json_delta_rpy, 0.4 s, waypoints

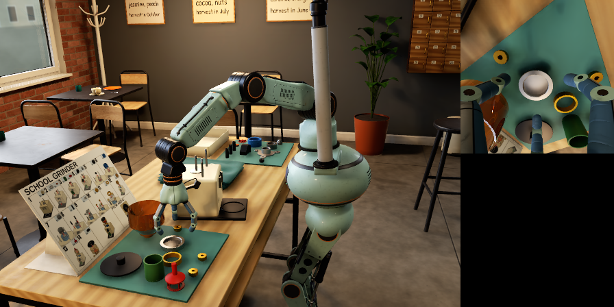R 355 564 81, 2 0 -100, -47 88 -1, 94, tips 0 -55 147, 47 28 146, -48 27 147. Base. Camera -205 1659 738, 30 -90 -33, -95 -31 -3

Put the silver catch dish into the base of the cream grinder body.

{"arm": {"position": {"x": 2.2, "y": 1.0, "z": -3.9}, "thumb": {"thumb_x": 0.0, "thumb_y": 0.4, "thumb_z": -0.4}, "index": {"index_x": 0.5, "index_y": -0.5, "index_z": -0.2}, "middle": {"middle_x": -0.2, "middle_y": 0.0, "middle_z": -0.3}}}
